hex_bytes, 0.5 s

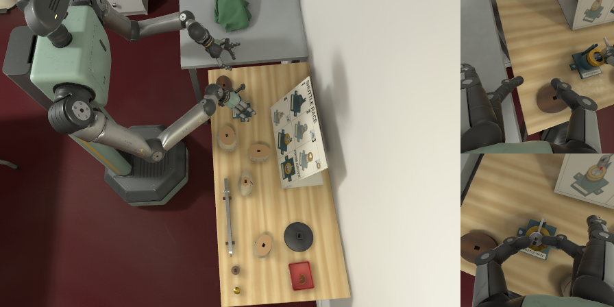R 3 1454 809, 52 82 26, 45 -1 -89, 15, tips 0 -19 129, 23 85 142, 0 14 131, -23 92 138. L -49 1421 1011, 64 75 -19, -27 -2 -96, 46, tips 0 33 145, 23 -100 132, 0 -31 147, -23 -100 132. Base. Camera 1548, -3 94 35, 100 4 0

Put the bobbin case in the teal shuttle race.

7D780483C800800800FF7800800800800800800800800800800800800800800800800800800A2D800800800800800800800800800800800800800800800
